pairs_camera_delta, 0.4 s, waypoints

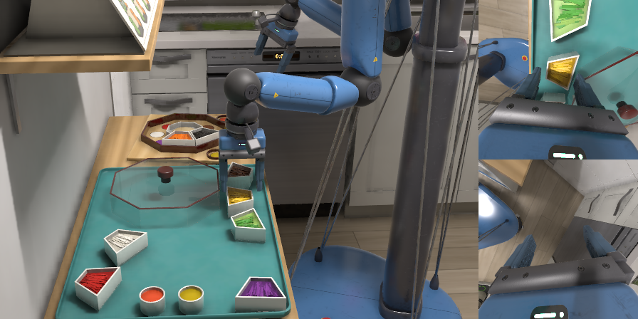R 96 -313 1900, -32 76 56, -66 -60 44, 94. L 5 54 1317, 0 89 45, -100 3 -6, 65. Base. Camera 1479, 0 -90 -44

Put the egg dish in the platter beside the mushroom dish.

R: position x=+0 y=+0 z=+0 | L: position x=-3 y=+23 z=+10 rotation rx=-0.3 ry=-0.4 rz=+0.0 | base forward=+0 left=+0 turn_left=+0.0
